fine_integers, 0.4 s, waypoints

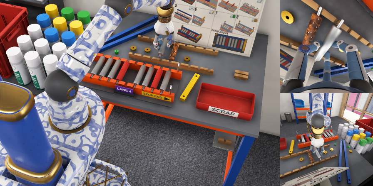R 628 -176 58, -1 0 -100, -7 100 0, 29, tips 0 -21 151, 19 14 147, -18 14 147. Base. Camera -530 -518 1077, 61 25 -75, 36 -93 -1
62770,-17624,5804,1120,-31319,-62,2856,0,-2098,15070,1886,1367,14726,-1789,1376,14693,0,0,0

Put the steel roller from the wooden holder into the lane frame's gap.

59959,-16642,9941,1129,-31304,-88,1515,0,1198,12842,1572,17,14357,-1886,19,14456,3,-10,-1
